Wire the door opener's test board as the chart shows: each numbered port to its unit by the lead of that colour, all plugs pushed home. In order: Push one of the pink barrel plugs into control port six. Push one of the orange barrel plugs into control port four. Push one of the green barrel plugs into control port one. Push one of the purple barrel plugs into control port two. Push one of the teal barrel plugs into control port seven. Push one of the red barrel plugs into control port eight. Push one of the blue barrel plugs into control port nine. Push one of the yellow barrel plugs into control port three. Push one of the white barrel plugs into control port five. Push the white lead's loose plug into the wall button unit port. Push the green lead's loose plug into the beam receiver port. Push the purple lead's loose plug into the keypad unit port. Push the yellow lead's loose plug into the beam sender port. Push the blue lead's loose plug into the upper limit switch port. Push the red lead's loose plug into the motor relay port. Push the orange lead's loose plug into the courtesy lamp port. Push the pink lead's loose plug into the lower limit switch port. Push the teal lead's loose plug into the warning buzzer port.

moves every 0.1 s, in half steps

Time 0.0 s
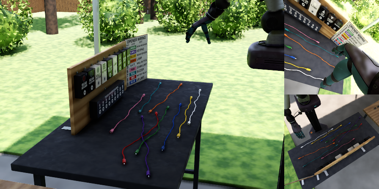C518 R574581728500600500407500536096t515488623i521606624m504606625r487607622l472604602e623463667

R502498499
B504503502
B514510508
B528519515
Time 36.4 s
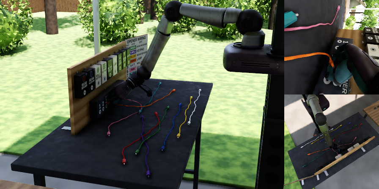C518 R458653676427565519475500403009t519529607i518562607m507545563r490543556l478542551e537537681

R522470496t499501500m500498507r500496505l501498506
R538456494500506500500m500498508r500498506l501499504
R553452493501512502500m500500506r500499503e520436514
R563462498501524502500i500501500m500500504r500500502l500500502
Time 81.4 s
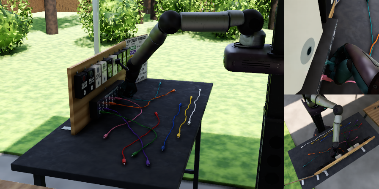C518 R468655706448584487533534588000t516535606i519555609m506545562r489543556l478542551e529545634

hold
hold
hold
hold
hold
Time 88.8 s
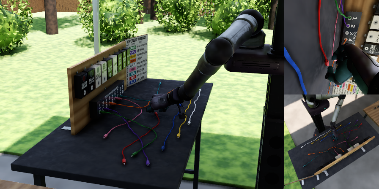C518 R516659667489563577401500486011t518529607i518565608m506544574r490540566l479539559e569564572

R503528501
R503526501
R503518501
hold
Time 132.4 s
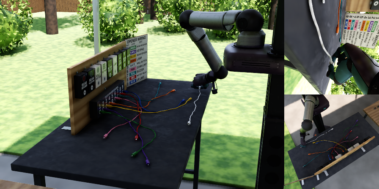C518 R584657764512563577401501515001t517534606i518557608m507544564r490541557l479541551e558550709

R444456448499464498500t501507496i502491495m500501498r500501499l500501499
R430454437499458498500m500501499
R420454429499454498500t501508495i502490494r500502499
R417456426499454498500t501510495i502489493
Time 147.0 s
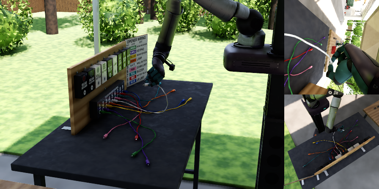C518 R502615633431565467543500410002t518533607i518556609m506545563r490543556l478542550e539508624

R400500531501548502500t501513492i504484488e498504505
R402502530501548502500t501515491i504482487e499504503
R402502530501548502500t501517490i505481486e498504501
R400502529500548500500
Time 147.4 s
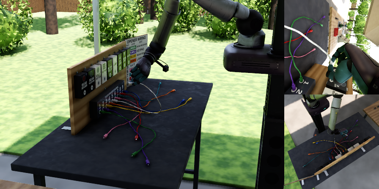C518 R484615639425565488515500401002t519533607i518556609m506545563r490543556l478542550e539509625

R400502529500546500500
R402502528500546500500
R407504526500542500500
R415506525502536499500
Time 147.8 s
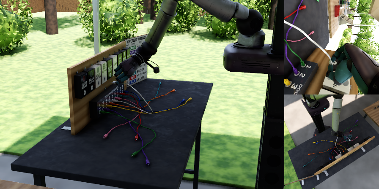C518 R466616645425565508489499401002t519533607i518556609m506545563r490543556l478542550e538510625

R427510521503528501500
R438514517503520501500
R457512512501512502500
R477508506
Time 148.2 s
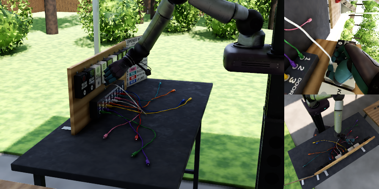C518 R456618648426565517477500403002t519533607i518556609m506545563r490543556l478542550e537514626

hold
Rt500512492i504484488m500500499
Rt499508495i503488492r500501499
Rt498506496i502489493
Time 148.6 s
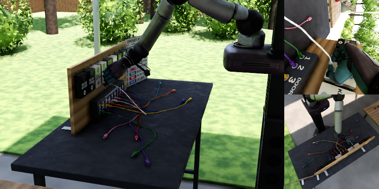C518 R455618648426565517477500403002t518533607i518556609m506545562r490543555l478542550e536515626

R499498503
R492496503499498498500t499506496
R489496504
R489496504
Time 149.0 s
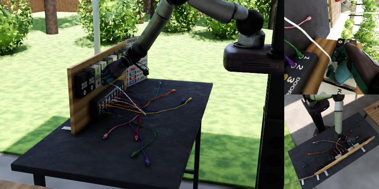C518 R453618648426566517478500403002t518533607i518556609m506545562r490544555l478542550e536515627

R491498503
R491498505
R491498505
R492498503
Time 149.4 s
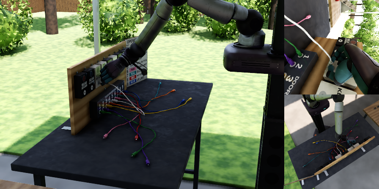C518 R452618649427566517478500402002t518533607i519556609m506545562r490544555l478542550e536516627

R492496503t499508495i502487492m500500501r500499501
R491498503t499510494i503486490
R491498503t499512493i502484489
R490498502t500514492i501483488
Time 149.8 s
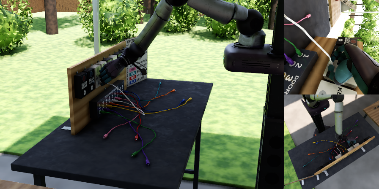C518 R451618649427566517478500403002t517533606i520556609m506545563r490543556l478542550e535516628

R488496502t501515491i503481487
R486496503t501516490i503481486
R484496504
R485498506
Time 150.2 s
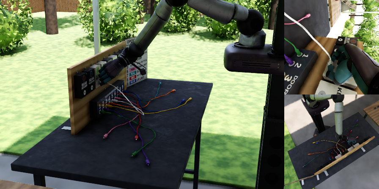C518 R450618649427566517478500403002t519533607i519556609m506545563r490543556l478542550e535517628

R483498506
hold
R489496504
hold
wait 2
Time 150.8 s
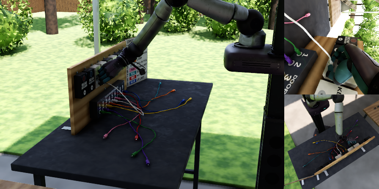C518 R450618650427566517478500402002t519533607i519556608m506545563r490543556l478542550e535517628

R494498502t500509495i502490494e499506496
R501498502t499500500i500499500e500504494
R504500500t500498500i500502500
R506500500t499495502i498504500
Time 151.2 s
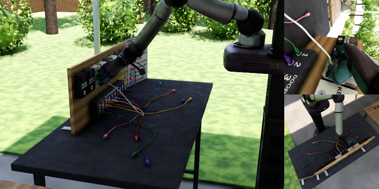C518 R449618650427566517478500403003t519533606i520557609m506545563r490543556l478542550e535517628

Rt500494501i499508499m500499503r500499502l500499501
R509496501t499495500i498507499m500499507r500499504l501498505
R515482499t499501499i498504500m500498507l500499504
R522468496t499503499m500500506r500499506l501498504
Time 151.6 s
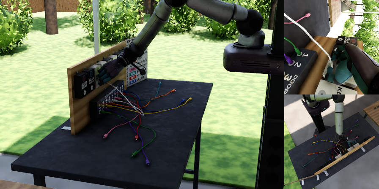C518 R450618650427566517478500403012t518527607i518564608m506544569r490542560l479540554e535516627

R534454487499504498500i500499500m500500505l500499504
R543454478499512492500r500499505l500499504
R542466465497522486500t500501500r500500502
R535480457493530481500r500500502l501500502
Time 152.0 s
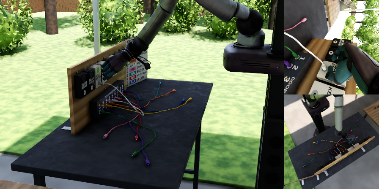C518 R456610646430568521472500404009t518530606i518564608m506543574r490541565l478539558e541507623

R529492453492536477500
R525496452490538478500
R523500453490538478500
R519504454488538479500
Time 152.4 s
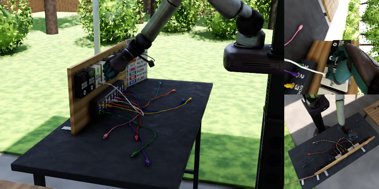C518 R461610638445578530452500412008t518531607i518564608m506543574r490541566l479539560e547500616

R513512455486540480500
R507520457486540480500e510498481
R501530457484538480500
R497538458483538483500
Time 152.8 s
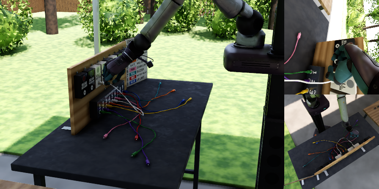C518 R463614630463587534432500426008t518531607i518564608m506543574r490541566l479539560e549499613

R495540459481538484500
R495542459482538485500
R495542459482538485500
R495542459480538486500
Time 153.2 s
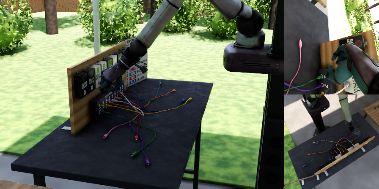C518 R462622623480593530417500444008t518531607i518564608m506543574r490541566l479539560e546502614

R494540460479540489500
R496542461477540489500
R496542461478538491500
R496544461476538492500
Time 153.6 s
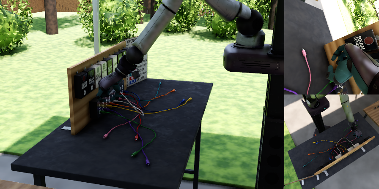C518 R462630615493598521406500465008t518531607i518564608m506543574r490541566l479539560e543508615

R497542463476538494500
R498544460477538496500
R498542460475538496500
R499544462476538498500
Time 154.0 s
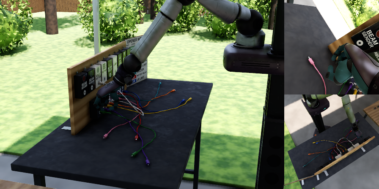C518 R461638607500600507401500488008t518531607i518564608m506543574r490541566l479539560e541515611

R498546467475538501500
R500552470477538500500
R501560478477538502500
R500566489478536504500
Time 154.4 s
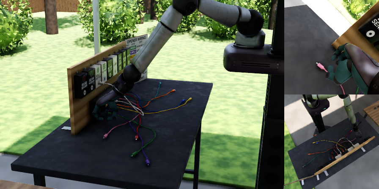C518 R460647601500600493401501511008t518531607i518564608m506543574r490541566l479539560e541525604

R503560497481528505500
R503548501486522503500
R503526501492512503500
R503512503496506501500
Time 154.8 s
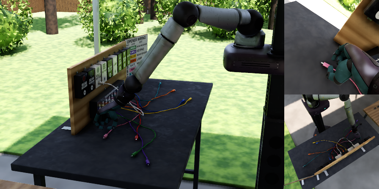C518 R460656600496599484403501525008t518531607i518564608m506543574r490541566l479539560e541534599

hold
hold
hold
R502512499500498500500t500498500i500502500
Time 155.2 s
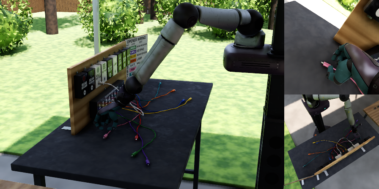C518 R460657601496598483403500526008t518531607i518564608m506543574r490541566l479539560e541535599

R502524499500496500500
R502532499500494500500
R503530501
R503526501
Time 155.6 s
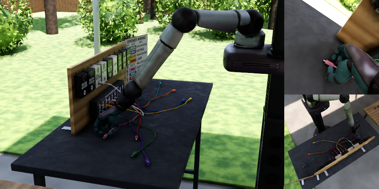C518 R460662600496598483403500523011t518529607i518565608m506544574r490541566l479539560e540539600

R503522501
R503516501
hold
hold
hold
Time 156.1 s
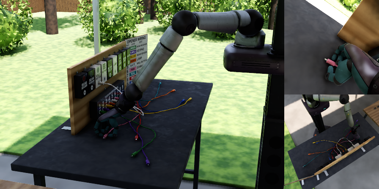C518 R460665600496598483403500523011t518529606i518565608m506544574r490541566l479539560e540542600

Rt500505500i500495500
hold
Ri500495500
Ri501495500
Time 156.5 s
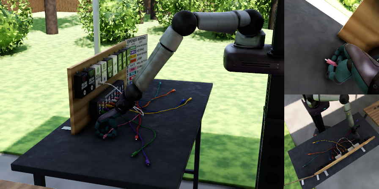C518 R460665600496598483403500523004t518533606i518560607m506543574r490541566l479539560e540542600

hold
Rt500498500i501495500
Rt500504498i500495498m500500499r500500499l500500499
Rt501511494i502490494m500500497r500500497l500500497
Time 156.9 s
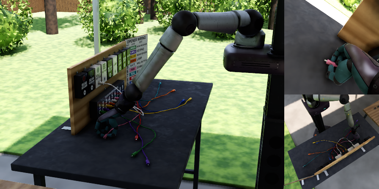C518 R460665600496598483403500523002t518533606i519556607m506543573r490541566l479539559e540542600

Rt502518490i503486490
Rt502516492m500500497r500500497l501500497
Rt502516492i502484491m500500497r500500497l501501497
Rt502512495i502488494m500500497
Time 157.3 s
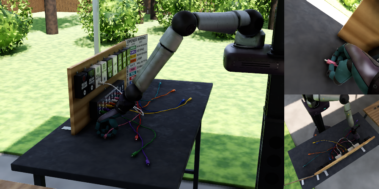C518 R460665600496598483403500523000t518536605i519556607m506544569r491541561l479540555e540542600

Rm500500497r500500497l500500498
Rt502515493i502486492m500500497r499500497l500500498
Rt502516491i502484491m500500497l500500498
Rm500500497r500501497l500501498
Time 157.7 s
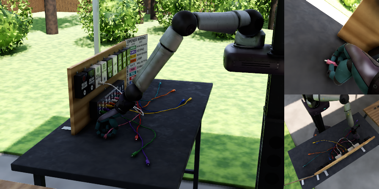C518 R460665600496598483403500523000t517536605i519556607m506544565r490540558l479540553e540542600

R505492496500498500500t503516491r500501498
R510478486500496500500i503485490m500501498l500501499
R516470468500492500500r500501499l500501499
R524472449500486500500t502512494i502488493
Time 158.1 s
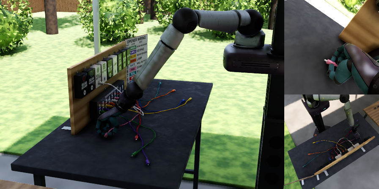C518 R461662597497599483402500520000t518536605i519556607m506545563r490542557l478541551e541539599

R531484433500480500500t502508497i502492496m500501498r500501499l500501499
R534492424500476500500t501506497i501493496m500501499r499501499
R531498429500478500500
R525506442500482500500t501507497
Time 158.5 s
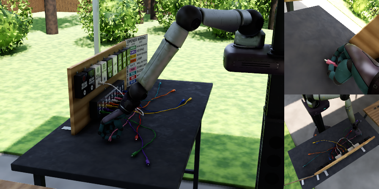C518 R467661584499599483400500508001t518535605i518557608m506546562r490543556l478542550e544537595

R519514459500488500500
R515520471498492501500
R512518481
hold
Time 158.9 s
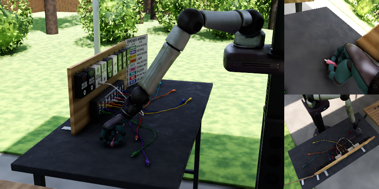C518 R469664579500598483400500503001t518535606i518557608m506546562r490543556l478542550e545539593

R505504496500498500500
hold
R503498501
hold
Rt501504499i501496498
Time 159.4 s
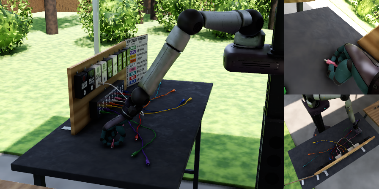C518 R469664579500599483400500502001t518535606i518557608m506546562r490543556l478542550e545540592

Rt500500499i500499500
Rt500498500i500502500
Rt500496501i500504499
Rt499489500i499512499m500499503r500499502l500499501
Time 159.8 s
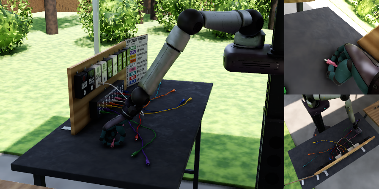C518 R469664579500599483400500502005t518532606i518559608m506546562r490543556l478542550e545540593

Rt499486500i498515499m500498507r500498506l501498505
Rt499491500i498511500m500498507r500499504l500498504
Rt499497500m500499507r500499503l501498506
Rm500500505r500499505
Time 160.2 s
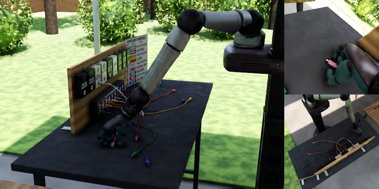C518 R469664579500598483400500502023t517520606i517573607m506543570r490541560l478540555e545540593

Rt500501500m500500504l501500504
Rr500500504l500500502
hold
R503496501l500500501
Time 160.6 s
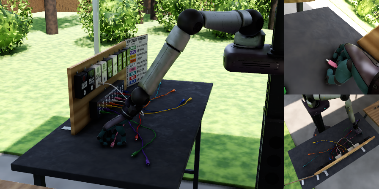C518 R469664579500599483400500502022t517521606i516573607m506543574r490540566l478539559e545540593

R503492501
R503486501
R503484501
R503484501
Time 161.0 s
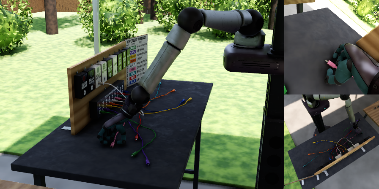C518 R469663579500598483400500502022t517521606i516573607m506543574r490540566l478539560e545538593

R501482502
R501474502
R501460502
R503452501
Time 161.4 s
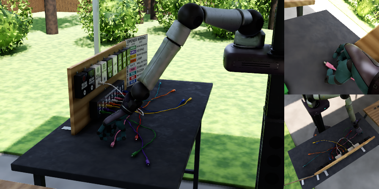C518 R469658578500598483400500502022t517521606i516573607m506543574r490540566l478539560e545535593

R503450501
R503462501
R503478501
R503490501
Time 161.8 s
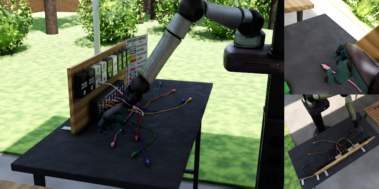C518 R469652579500599483400500502022t517521606i516573607m506543574r490540566l478539560e546528594

hold
hold
R519488495498504501500t501505500i501495500e524494472
R538478488496510501500e542484452
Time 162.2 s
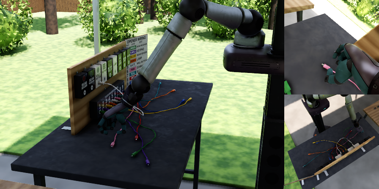C518 R470651578500598482400500503018t517524606i517571608m506543574r490540566l478539560e547528593

R562474473494520500500i501495500e570482425
R575476460492530501500i500496500e591488411
R577488450490536502500t500501500e606510401
R573494445489538504500t500502500
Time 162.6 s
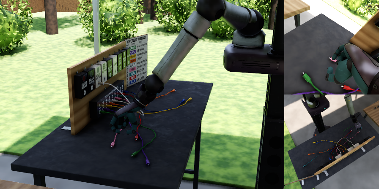C518 R482648571495597477402500521013t517527606i517566608m506543574r490540566l478539560e561526579

R568502443487540505500t499500500i500498500
R566506441487540505500t500504498i501494498m500500498r500500498l501500498
R553518448489540504500t500501499i500498499m500501500r501500500l501500500
R540530459491536503500t501500500i500502500m500500501r500500501
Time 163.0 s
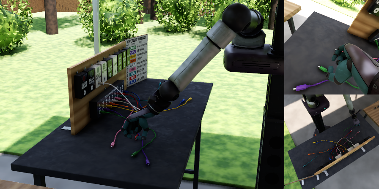C518 R492650561487595472410500544009t517529605i518563607m506544573r490540565l479539559e581533564

R519540476493528505500t500499501m500500502r500500501l500500501
R501542491495518504500
R494530500497510503500
hold
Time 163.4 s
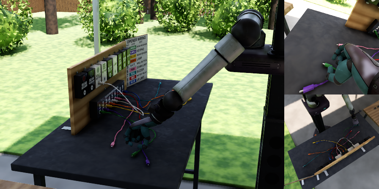C518 R492656558482594471415500553011t517528606i518566607m506543574r490540566l479539560e589546560

hold
hold
R502512499500498500500
R500526500
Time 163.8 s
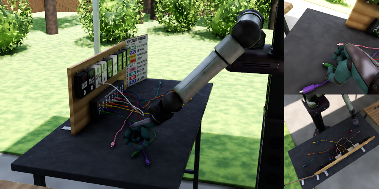C518 R492658558482594471415500553011t517528606i518566607m506543574r490540566l479539560e589547560

R501534502
R501532504
R501526502
R501524502
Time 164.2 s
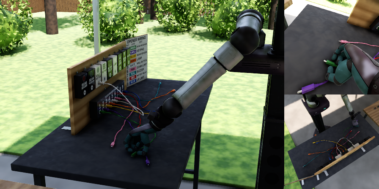C518 R492663558482594471415500553011t517528606i518566607m506543574r490540566l479539560e589552561

R501514502
hold
R503502503
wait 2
Rt500504501i500496501
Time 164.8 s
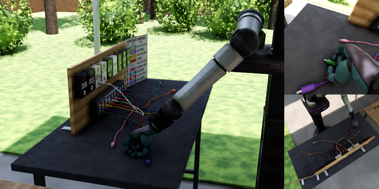C518 R492665558482594471415500553011t518529606i518566607m506543574r490540566l479539560e588554561

hold
Ri501495501
Rt500502500i501495500
Rt499502500i500495500
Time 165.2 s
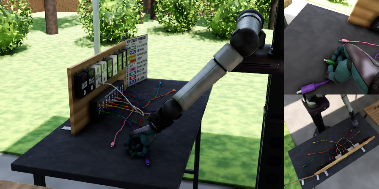C518 R492664558482594471415500553004t518532606i519560608m506543574r490540566l479539560e589554561

Rt499498500i500495500
Ri500499500
Rt500505498i501494497m500500498r500500499l500500499
R503502501499498498500t501514494i502488493m500500497r500500497l501500497
